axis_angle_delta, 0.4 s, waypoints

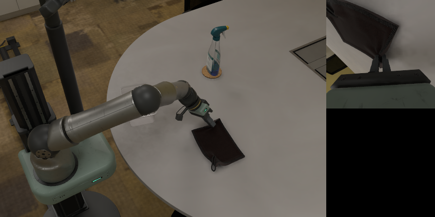R 117 662 24, 44 44 -78, -85 -8 -52, 9. Base. Camera 912 -40 1305, -57 33 -75, 51 86 -1

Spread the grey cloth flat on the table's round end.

position: -0.3 -0.3 0.4; gripper: 2.5
base: 0.0 0.0 0.0
